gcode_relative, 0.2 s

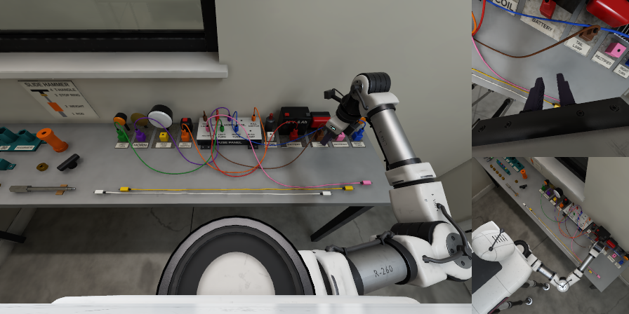R 676 -316 936, 8 6 -99, 65 -76 1, 24. Base. Head 0 55. Camera 242 0 1448, 57 0 -82, 0 -100 0

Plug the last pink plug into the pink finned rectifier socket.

G91 G1 X-23.3 Y-18.3 Z-1.6 A-7.2 B8.3 C8.2 S23.6
